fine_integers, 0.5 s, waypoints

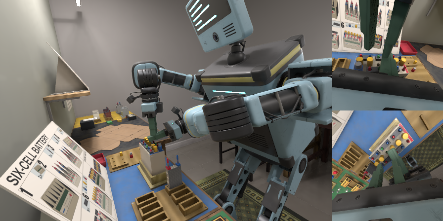R 473 -83 195, 0 0 -100, -53 -85 0, 23. L 480 -109 159, 95 -23 -22, -24 -97 0, 0. Base. Camera 674 485 408, -41 -88 -22, -89 44 -10
47292,-8272,19499,-30203,8566,-71,2344,48016,-10867,15853,23218,-2792,18606,0,0,0,0

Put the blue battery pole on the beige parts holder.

46458,-4573,15734,-30138,8640,27,2344,48007,-10833,14518,23581,-3057,18096,19,-8,14,-5
